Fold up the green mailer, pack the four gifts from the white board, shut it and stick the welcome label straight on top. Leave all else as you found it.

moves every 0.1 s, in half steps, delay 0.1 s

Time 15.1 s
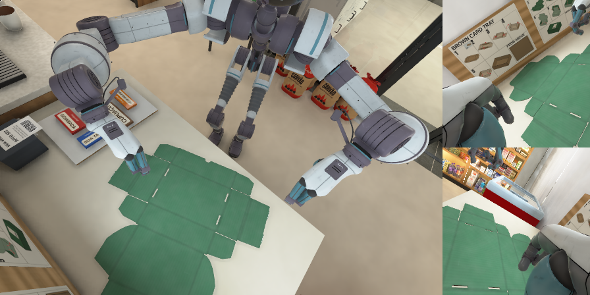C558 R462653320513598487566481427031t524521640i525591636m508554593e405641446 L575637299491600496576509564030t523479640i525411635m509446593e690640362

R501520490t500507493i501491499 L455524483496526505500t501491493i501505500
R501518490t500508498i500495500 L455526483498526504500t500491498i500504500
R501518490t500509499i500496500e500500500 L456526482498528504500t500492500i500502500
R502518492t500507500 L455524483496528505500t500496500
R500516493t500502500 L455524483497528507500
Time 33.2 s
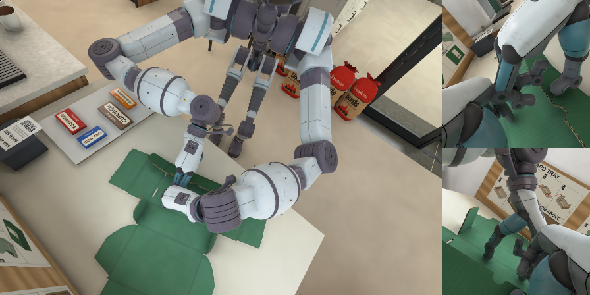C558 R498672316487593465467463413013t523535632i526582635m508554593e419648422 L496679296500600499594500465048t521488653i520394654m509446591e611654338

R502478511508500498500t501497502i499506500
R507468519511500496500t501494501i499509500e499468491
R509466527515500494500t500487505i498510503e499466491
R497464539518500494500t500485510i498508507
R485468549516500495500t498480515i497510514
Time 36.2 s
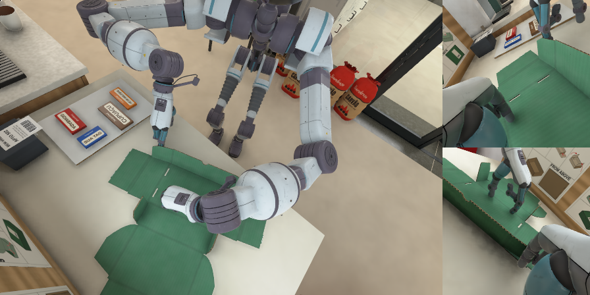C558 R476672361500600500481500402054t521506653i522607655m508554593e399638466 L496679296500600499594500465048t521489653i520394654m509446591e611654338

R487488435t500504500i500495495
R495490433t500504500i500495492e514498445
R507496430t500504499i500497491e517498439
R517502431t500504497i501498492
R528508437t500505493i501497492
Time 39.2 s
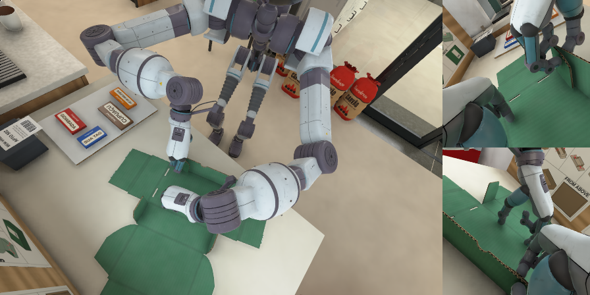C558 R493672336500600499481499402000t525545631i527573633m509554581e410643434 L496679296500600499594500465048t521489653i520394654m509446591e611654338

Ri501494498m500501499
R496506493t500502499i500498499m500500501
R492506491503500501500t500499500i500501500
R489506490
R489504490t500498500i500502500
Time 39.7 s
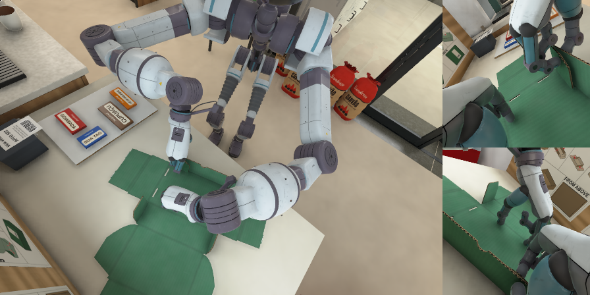C558 R493672335500600500481500402000t525544631i527573634m509555580e411642434 L496679296500600499594500465048t521489653i520394654m509446591e611654338

R489502490
R489496490t499497500i499503500
R490474492t499495500i499505499
R489450493i499505499e497470495
R484436493499494498500t500497499e494462501
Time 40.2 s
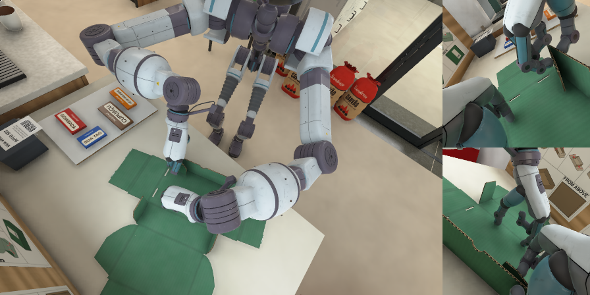C558 R491669334500600500481500402007t525539632i526578634m509555581e410641434 L496679296500600499594500465048t522489653i520394654m509446591e611654338

R475440494499488498500i500501500m500500501
R461462493496472498500t500499500i500500501m500499506
R449488493495458496500t500499502i500500502m500500507
R440504494494452494500m500500508
R438510493494450494500m500500506
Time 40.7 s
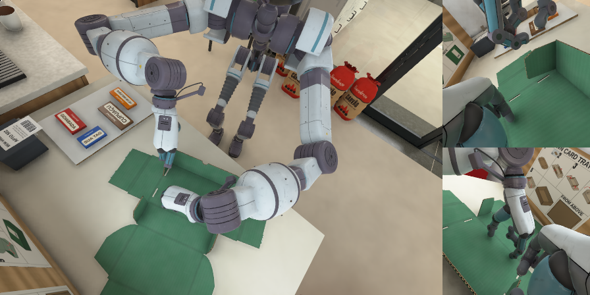C558 R482656334501600497504497400011t525536632i526581635m509554587e405636444 L496679296500600499594500465048t521488653i520394654m509446591e611654338

R439512492492450495500m500500505
R439512492494452494500e485504549
R439512492494452494500
R441512491494450494500
R441514491494450494500
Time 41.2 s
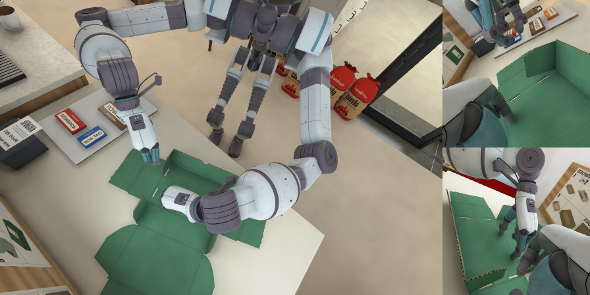C558 R468658333507600493547491412012t525536633i526581635m509554593e401638455 L496679296500600499594500465048t521489653i520394654m509446591e611654338

R441514491494450494500
R441514491494450494500
R442518493495452496500
R440526494495452496500e512514470
R442536493496452498500e514514466
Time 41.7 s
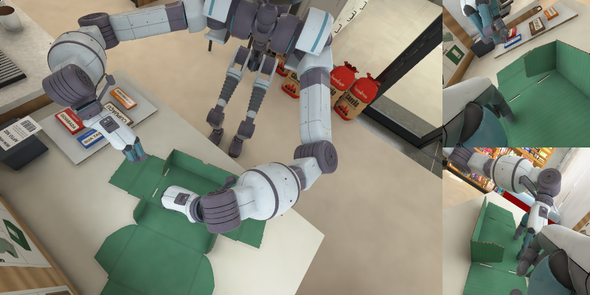C558 R453660332514599491580483443012t525536633i526581635m509554593e403643452 L496679296500600499594500465048t521489653i520394654m509446591e611654338

R452556494499462498500e514518468
R466574494500474500500e512524481
R479582496e509526495
R486578497501496502500e505526504
R493564497e503520505
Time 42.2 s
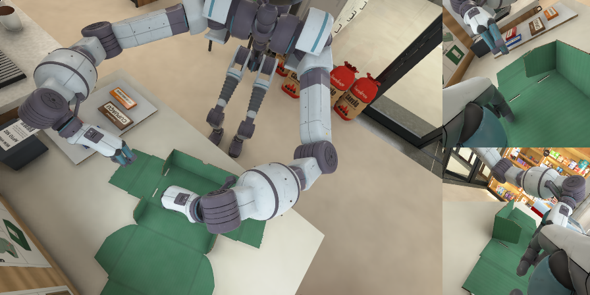C558 R444675332518598493592481465012t525536633i526581635m509554593e406650449 L496679296500600499594500465048t522489653i520394654m509446591e611654338

R496548498
R498534497
R498528497
R499518494
R500516496502500499500t499499501
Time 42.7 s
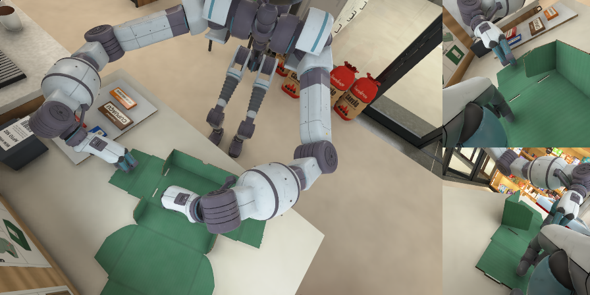C558 R443683332517598493592481465011t525536632i526581635m509554593e406652450 L496679296500600499594500465049t521489653i520394654m509446591e611654338

hold
Rt499498502
hold
R503512493
R508510493
R512510493t500498502
R512508493
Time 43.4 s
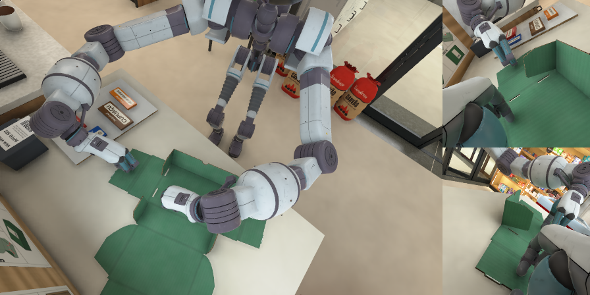C558 R444683332517598493592482465012t524535633i526581635m509554593e406652449 L496679296500600499594500465048t521489653i520394654m509446591e611654338

R509500492t500499502
R509492492
R508486493
R505484492t501503498
R507482491t501505497
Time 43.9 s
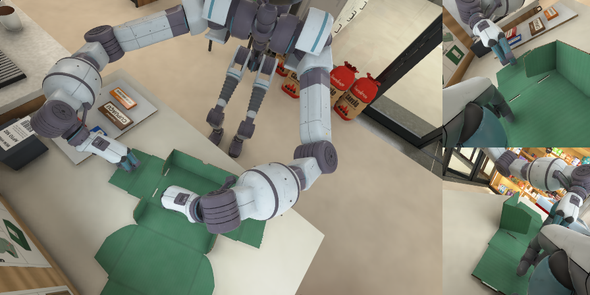C558 R446680331517598493592481465016t523531636i526581635m509554593e406651448 L496679296500600499594500465049t522489653i520394654m509446591e611654338

R509482492
R511482491t501507497
R513484490e499488494
R515484491t501508497
R517484490t501509496
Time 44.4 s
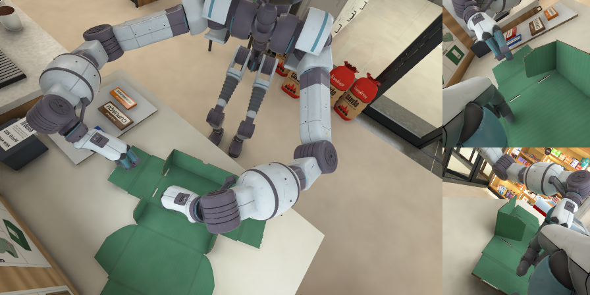C558 R447674331517598493592481465016t524531635i526581635m509554593e406649447 L496679296500600499594500465049t521489653i520395654m509446591e611654338

R519486489t501509496
R521488488t501509497
R522490487t501508498
R521492488
R505500492500500496500
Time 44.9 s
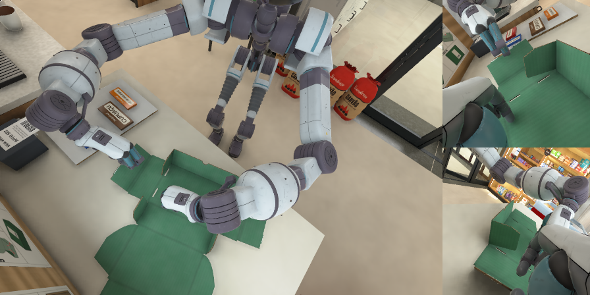C558 R451669329517598493592481465009t524538631i526581635m509554593e407647444 L496679296500600499594500465049t521489653i520394654m509446591e611654338

R484510500498500492500
R461530509497500490500t500497502
R451548515497500488500t500495503
R459562510494500482500t500495502e496528533
R478562502492500479500t500497501
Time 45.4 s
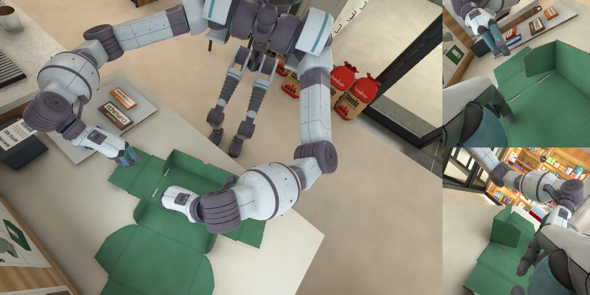C558 R445674332525596490590473466009t524538633i526581635m509554593e406652450 L496679296500600499594500465048t521488653i520394654m509446591e611654338

R492542498495500484500
hold
hold
hold
R497506495
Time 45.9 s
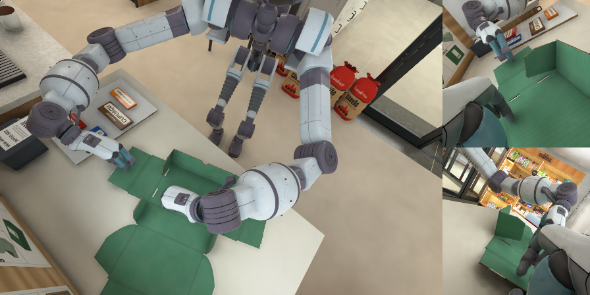C558 R444680332534593487587464467011t524536633i526581635m509554593e406656452 L496679296500600499594500465049t522489653i520394654m509446591e611654338

hold
R507508491501500502500
R522510487503500505500
R527498484503500510500
R524476486503500510500
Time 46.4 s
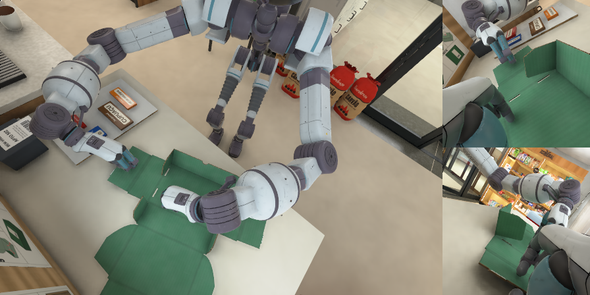C558 R448681331530595489588468466011t524536633i526581635m509554593e407655450 L496679296500600499594500465049t522489653i520394654m509446591e611654338

R521454488
R522442487501500497500e500478484
R529436483498500492500e501480483
R537438480497500490500e504486479
R544442476497500490500e507492477
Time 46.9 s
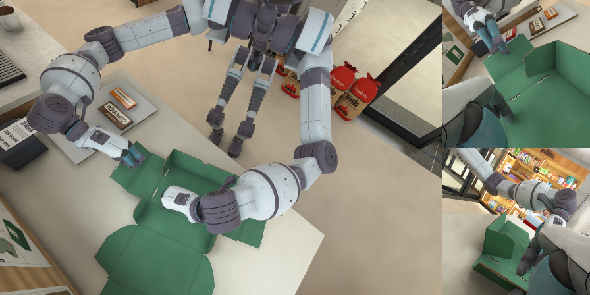C558 R456665328532594488588466467012t524535633i526581635m509554593e407650446 L496679296500600499594500465049t522489653i520394654m509446591e611654338

R550446475497500488500e510498473
R558454472496500486500t499500500e511502472
R561462470495500484500e514508473
R565472468494500485500e516512472
R565484468495500487500e517516474
